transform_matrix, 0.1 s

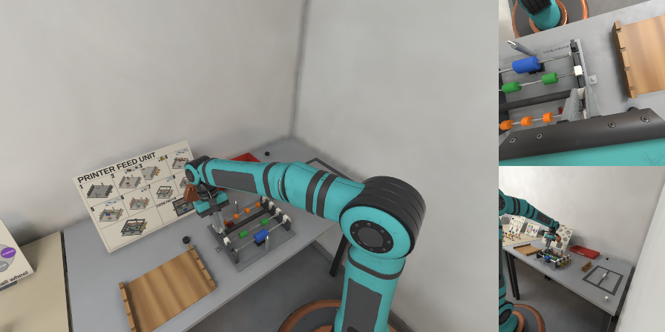R 584 19 88, -39 11 -91, 27 96 0, 13. Camera 143 375 793, 51 -61 -61, -78 -63 -1
matrix: -0.878 0.274 -0.392 0.584 0.251 0.962 0.109 0.019 0.407 -0.003 -0.914 0.088; gripper: 0.013

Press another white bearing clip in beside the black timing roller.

matrix: -0.878 0.274 -0.392 0.584 0.252 0.962 0.108 0.019 0.406 -0.003 -0.914 0.087; gripper: 0.000
